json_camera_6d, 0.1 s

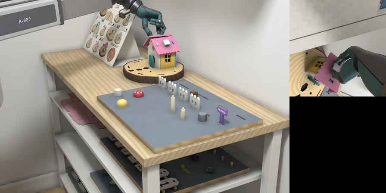R 50 -253 1659, 26 93 -28, 91 -13 40, 19, tips 16 30 122, 24 63 123, 7 63 123, -8 29 64, -17 31 56. Base. Camera 505, -3 -93 -36
{"arm": {"position": [0.050, -0.253, 1.659], "rotation": [-0.338, 0.353, 0.872, 0.906, -0.130, 0.404], "gripper": 0.019, "thumb": [0.016, 0.030, 0.122], "index": [0.024, 0.063, 0.123], "middle": [0.007, 0.063, 0.123], "ring": [-0.008, 0.029, 0.064], "little": [-0.017, 0.031, 0.056]}, "base": [0.000, 0.000, 0.000]}

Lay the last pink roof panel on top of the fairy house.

{"arm": {"position": [0.051, -0.252, 1.659], "rotation": [-0.338, 0.353, 0.872, 0.904, -0.137, 0.406], "gripper": 0.004, "thumb": [0.019, 0.051, 0.113], "index": [0.022, 0.052, 0.120], "middle": [0.006, 0.052, 0.118], "ring": [-0.009, 0.029, 0.062], "little": [-0.016, 0.031, 0.057]}, "base": [0.000, 0.000, 0.000]}
